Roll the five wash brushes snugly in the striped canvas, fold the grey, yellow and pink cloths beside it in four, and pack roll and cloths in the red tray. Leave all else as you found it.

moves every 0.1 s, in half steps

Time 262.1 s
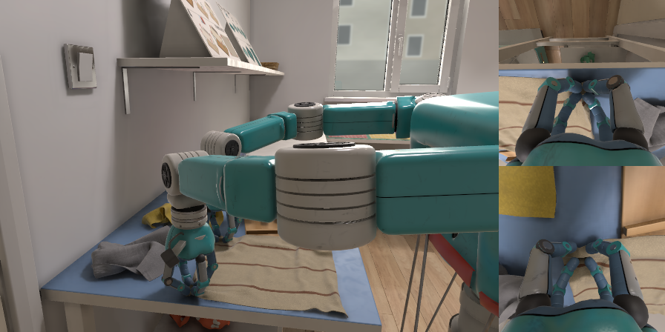C514 R487591436500600500558500418017t500482620i514500619m500513618r487500618e541527485 L477590385500600499418500442006t500511617i509500616m500492616r491500616e521526329

Rt500495501i505500501m500506502r494500502 Lt500510504i509500504m500490504r490500504
Rt500489504i515500505m500516505r484500505 Lt500516505i519500506m500481506r481500506
Rt500489504i515500505m500516505r484500505 Lt500515505i520500506m500479506r480500506
Rt500494502 Lt500510503i515500504m500485504r486500504
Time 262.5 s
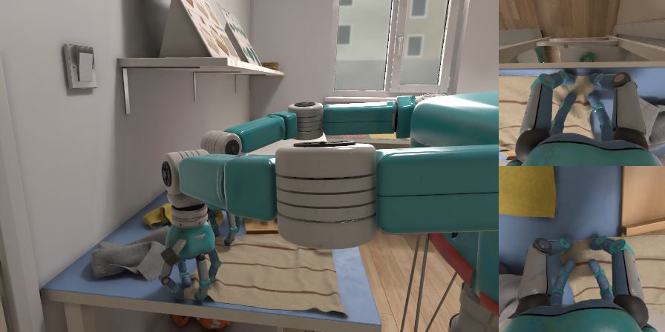C514 R487591436500600500558500418038t500474623i525500622m500525623r475500622e541527485 L477589386500600499418500442036t500525622i524500622m500476622r477500622e521526329

Rt500496501 Lt500507502r491500502
Rt500497500i504500501 Li505500501m500495501r493500502
Ri504500501 Lt500501500m500495501
Rt500497500i504500501 Lt500499500i501500500r494500502
R502498501t500499501i505500501 Lm500496501r494500502
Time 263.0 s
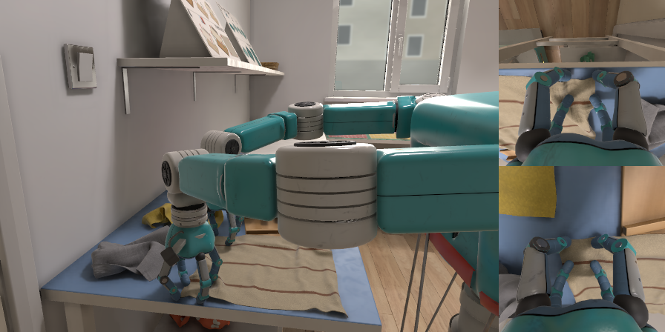C514 R487591436500600500558500418045t500470623i527500623m500528623r472500623e541527485 L477589385500600500418500442044t500529623i530500623m500472623r473500622e521526329

R502492501 L502494501i499500500r493500502
R502482501t500501500 L502484501m500496501
R501464498i502500501 L502468501m500499501
R504450502t500501500i499500500m500499500r501500500 L503452497t500502500i502500500m500499500r499500500
